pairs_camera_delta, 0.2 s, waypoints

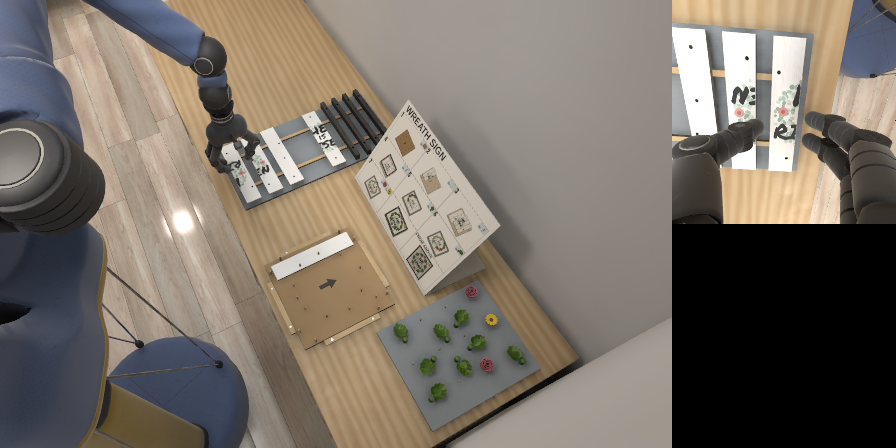R -291 -188 1391, 1 50 87, -88 41 -22, 49, tips 0 -37 176, 15 35 178, -15 35 178. Base. Camera 1187, -2 -50 -87

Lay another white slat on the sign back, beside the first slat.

position x=+0 y=+13 z=+20 rotation rx=-0.7 ry=-0.1 rz=+0.6 grip=+1 thumb thumb_x=+0 thumb_y=+0 thumb_z=+0 index index_x=+0 index_y=+0 index_z=+0 middle middle_x=+0 middle_y=-1 middle_z=+0
